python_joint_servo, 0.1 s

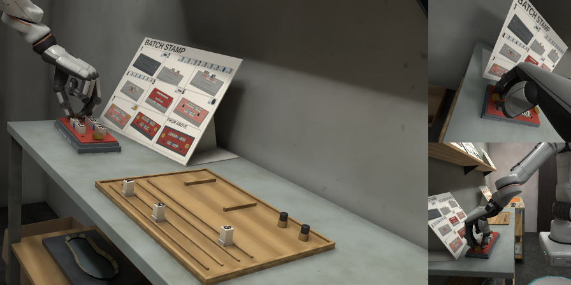R joints -43 4 121 -65 55 81, 510 261 50, 4 -1 -100, 94 -34 4, 10, tips 13 50 175, 35 85 177, 8 78 175, -14 61 79, -31 59 72. Torso joints 365. Base. Camera 16 -1037 388, 58 77 -27, 81 -57 12
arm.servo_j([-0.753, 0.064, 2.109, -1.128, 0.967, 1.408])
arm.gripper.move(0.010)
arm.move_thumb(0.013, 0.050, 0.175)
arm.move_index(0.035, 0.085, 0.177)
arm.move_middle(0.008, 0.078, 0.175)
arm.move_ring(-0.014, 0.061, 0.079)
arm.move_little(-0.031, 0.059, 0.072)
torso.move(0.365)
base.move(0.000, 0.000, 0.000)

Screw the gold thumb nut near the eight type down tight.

arm.servo_j([-0.755, 0.071, 2.098, -1.121, 0.972, 1.406])
arm.gripper.move(0.001)
arm.move_thumb(0.019, 0.058, 0.173)
arm.move_index(0.033, 0.080, 0.175)
arm.move_middle(0.008, 0.075, 0.174)
arm.move_ring(-0.014, 0.062, 0.079)
